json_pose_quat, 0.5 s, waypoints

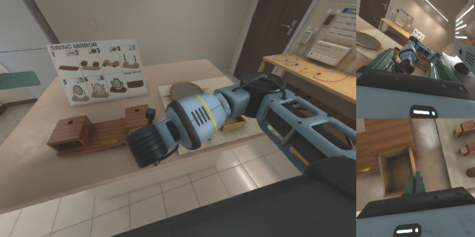R 446 11 51, 58 1 -81, 2 -100 0, 4. L 347 152 375, 14 -99 -7, -92 -16 37, 110. Base. Camera 175 -20 448, 67 -17 -72, -25 -97 0
{"right": {"position": [0.446, 0.011, 0.051], "rotation": [0.003, -0.953, -0.010, -0.304], "gripper": 0.004}, "left": {"position": [0.347, 0.152, 0.375], "rotation": [0.535, 0.633, -0.367, 0.423], "gripper": 0.110}, "base": [0.000, 0.000, 0.000]}

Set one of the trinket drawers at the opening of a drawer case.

{"right": {"position": [0.467, 0.011, 0.051], "rotation": [0.000, -0.953, -0.011, -0.304], "gripper": 0.000}, "left": {"rotation": [0.535, 0.633, -0.366, 0.423]}}
